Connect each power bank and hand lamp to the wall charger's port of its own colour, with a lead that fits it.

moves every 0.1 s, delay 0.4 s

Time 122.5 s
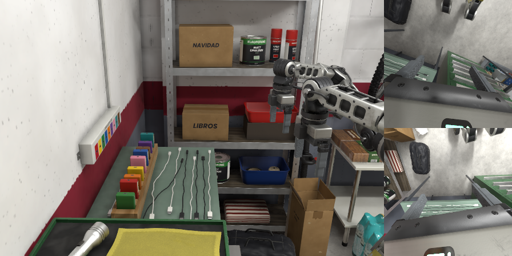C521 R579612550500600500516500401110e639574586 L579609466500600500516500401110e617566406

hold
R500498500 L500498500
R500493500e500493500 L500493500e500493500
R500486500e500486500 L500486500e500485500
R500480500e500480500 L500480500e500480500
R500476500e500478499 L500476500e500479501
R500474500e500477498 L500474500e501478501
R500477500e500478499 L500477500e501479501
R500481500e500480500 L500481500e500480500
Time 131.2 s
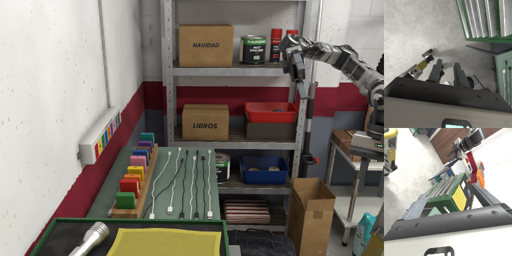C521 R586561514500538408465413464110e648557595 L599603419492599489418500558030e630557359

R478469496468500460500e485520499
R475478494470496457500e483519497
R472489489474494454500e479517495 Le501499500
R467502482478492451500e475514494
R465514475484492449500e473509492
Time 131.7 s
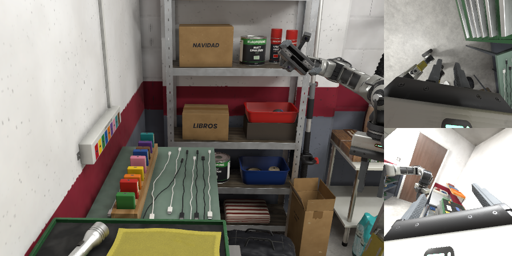C521 R580538507490474404421443524110e644570597 L599603419492599489418500558030e630557359

R465526469492494451500e472506489
R470533466499496455500e473503489
R476539465504497458500e473499487
R485543465507498461500e474495486
R494547465510498463500
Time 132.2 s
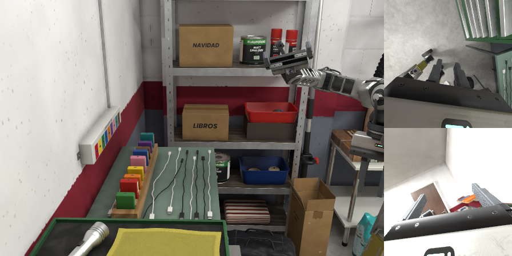C521 R563535499463454419409537520110e632578594 L599603419492599489418500558030e630557359

R502548469513499464500e476491485
R510550472516499466500e477487484 Le500500501
R516549478518500469500e480485484
R521548485520501471500e481484483
R524545493521502474500e483483482
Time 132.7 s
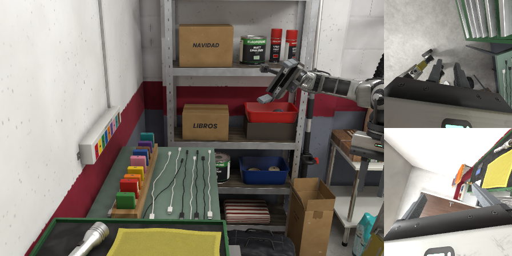C521 R553557480446496416461590521110e617578586 L599603419492599489418500558030e630557359

R526542500523503477500e485480482
R526537506524504480500e487480484
R525532512524505482500e489479484
R524527517523505485500e491481484
R522521520523505487500e492483485
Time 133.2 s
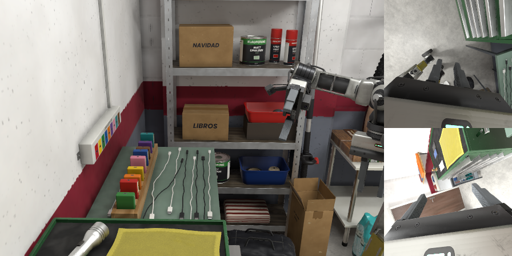C521 R562583469460552425514585551110e606570577 L599603419492599489418500558030e630557359

R521517523522505489500e495482487
R518512524521506492500e496482487
R515508523519506494500e497484488
R513505521517505495500e498486489
R511503520515504496500e499488490
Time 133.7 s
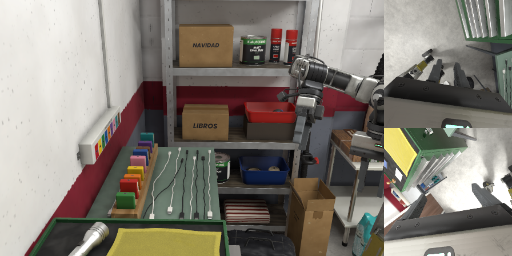C521 R575599476477588459542547578110e601560569 L599603419492599489418500558030e630557359

R509501518513504497500e499490492
R507500515511503498500e499491493
R505499511508502498500
R503499507506502499500
R502499504
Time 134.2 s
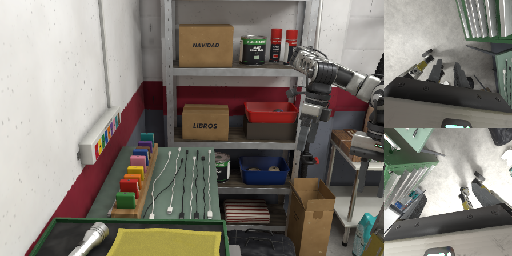C521 R584603488486599493554513583110e600551563 L599603419492599489418500558030e630557359

R501500501501500500500
R500500500
hold
hold
B500500499
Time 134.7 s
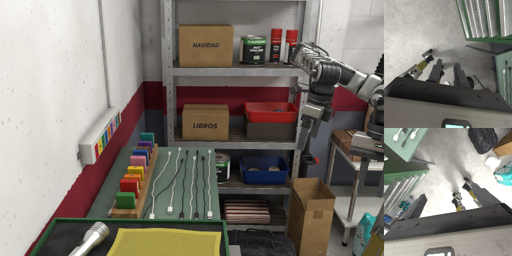C521 R586603493489599508558500581110e599548561 L599603419492599489418500558030e630557359

B500500493
B500500483
B500500470
R500500501 B500500459
L500500501 B500500449
R500500501 B500500440
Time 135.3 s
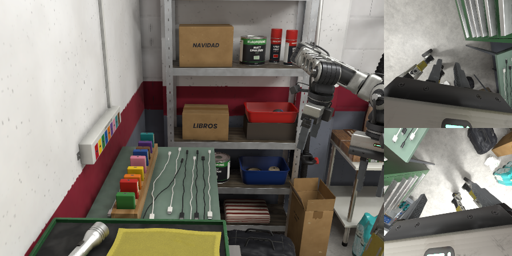C521 R587603495489599508559500581110e600548561 L598603420492599489419500559030e629557359

R500500501500501500500 B500500433
L500500501 B500500428
B499500424
L500500500500501500500 B499500422
R501500500 B500500423
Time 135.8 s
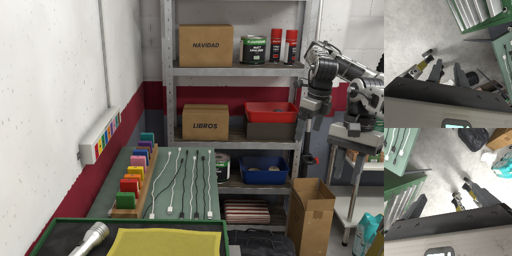C521 R592603511490599510573500569110e616548573 L590603436490599491431500573030e611557369

L500500500 B500500425
B500500429
B500500435
B500500442
B500500451
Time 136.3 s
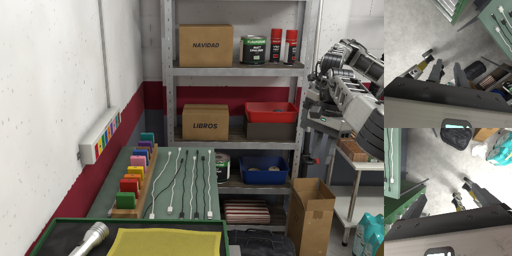C521 R606603533493599512588500547110e648548587 L585603461488599493453500588030e585557393

B500500461
L500500499 B500500473
R499500499 B500500485
R498500499500499500500 L499500498500499500500 B501500495
L499500499 B506500499
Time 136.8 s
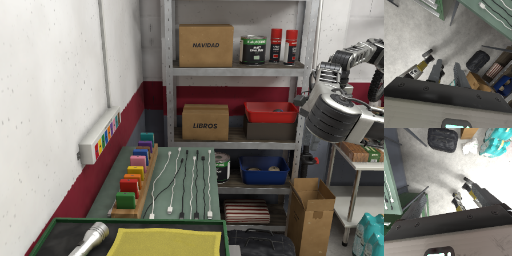C521 R624603549497599513597500523110e676548592 L585603485487599497477500597030e570557417

R500500500 B515500499
B525500497
B533500496
B541500495
B548500495
